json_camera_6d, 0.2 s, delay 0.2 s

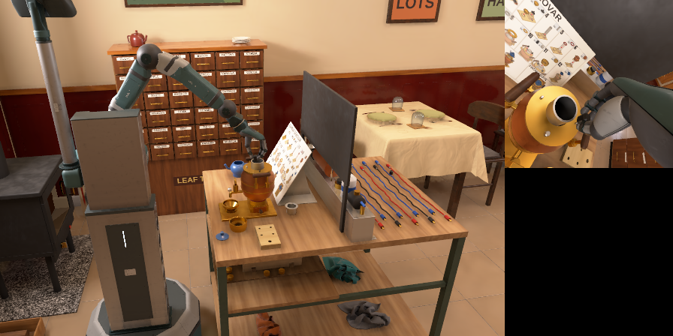R 12 -51 1711, 1 94 34, 100 -3 6, 11, tips 15 34 124, 22 60 125, 4 59 124. Base. Camera 974, -1 -90 -43
{"arm": {"position": [0.012, -0.051, 1.711], "rotation": [-0.069, -0.335, 0.940, 0.998, -0.030, 0.062], "gripper": 0.011, "thumb": [0.015, 0.034, 0.124], "index": [0.022, 0.060, 0.125], "middle": [0.004, 0.059, 0.124]}, "base": [0.000, 0.000, 0.000]}

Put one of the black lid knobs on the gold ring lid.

{"arm": {"position": [0.030, -0.024, 1.705], "rotation": [-0.043, -0.336, 0.941, 0.999, -0.025, 0.037], "gripper": 0.000, "thumb": [0.016, 0.042, 0.122], "index": [0.021, 0.053, 0.123], "middle": [0.004, 0.058, 0.124]}, "base": [0.000, 0.000, 0.000]}
